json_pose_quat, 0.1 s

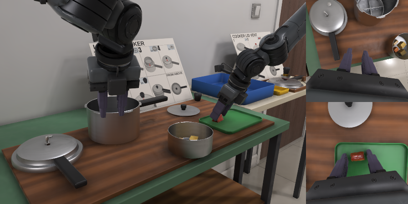R 257 -228 842, 42 8 -90, 19 -98 0, 51. L 194 229 976, 40 -15 -91, -35 -94 0, 28. Base. Camera -297 503 1172, 75 -59 -31, -62 -79 1
{"right": {"position": [0.257, -0.228, 0.842], "rotation": [0.020, -0.971, -0.095, -0.220], "gripper": 0.051}, "left": {"position": [0.194, 0.229, 0.976], "rotation": [0.038, 0.960, -0.175, 0.214], "gripper": 0.028}, "base": [0.000, 0.000, 0.000]}

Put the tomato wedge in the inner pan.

{"right": {"position": [0.259, -0.228, 0.836], "gripper": 0.048}, "left": {"position": [0.194, 0.228, 0.975]}}
